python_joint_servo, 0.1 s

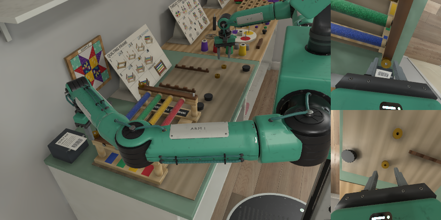R joints 60 90 -74 90 -91 75 67, 452 -673 903, 1 -1 -100, 92 40 0, 48. L joints 86 19 -86 52 86 -90 -146, 779 172 975, 0 0 -100, -2 100 0, 44. Torso joints 647. Base. Camera 159 780 1677, 35 -71 -61, -92 -37 -10
right.servo_j([1.053, 1.575, -1.297, 1.576, -1.580, 1.316, 1.162])
right.gripper.move(0.048)
left.servo_j([1.508, 0.333, -1.498, 0.916, 1.493, -1.566, -2.540])
left.gripper.move(0.044)
torso.move(0.647)
base.move(0.000, 0.000, 0.000)

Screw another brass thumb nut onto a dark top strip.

right.servo_j([1.037, 1.574, -1.309, 1.568, -1.584, 1.288, 1.123])
